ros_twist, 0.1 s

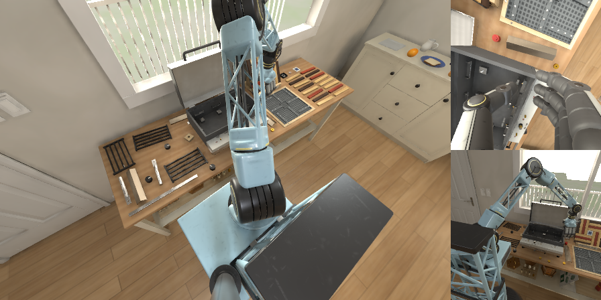R 549 -537 252, 0 1 -100, -97 -23 0, 32, tips 0 -28 176, 30 27 178, 0 26 178, -30 28 178. Base. Camera -5 161 954, 42 -32 -85, -60 -80 0

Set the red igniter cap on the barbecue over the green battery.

twist: {linear: {x: 0.196, y: -0.113, z: -0.005}, angular: {x: 0.00, y: 0.01, z: -0.14}}
gripper: {position: 0.033}
thumb: {thumb_x: 0.000, thumb_y: 0.000, thumb_z: 0.000}
index: {index_x: 0.000, index_y: 0.000, index_z: 0.000}
middle: {middle_x: 0.000, middle_y: 0.000, middle_z: 0.000}
ring: {ring_x: 0.000, ring_y: 0.000, ring_z: 0.000}
cmd_vel: {linear: {x: 0.000, y: 0.000}, angular: {z: 0.00}}
